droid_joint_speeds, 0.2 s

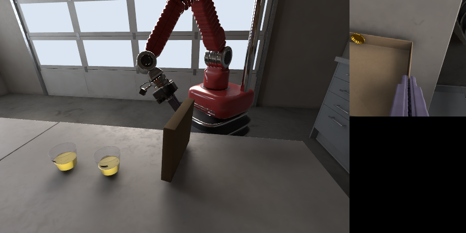R joints -11 32 107 38 64 -139, 451 239 837, -35 49 -80, -80 -59 -1, 2. Camera 865 745 1180, -51 -73 -45, -81 58 -1

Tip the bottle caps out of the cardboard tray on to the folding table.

[0.32, 0.27, -0.04, 0.47, 0.36, -0.35, 1.00]
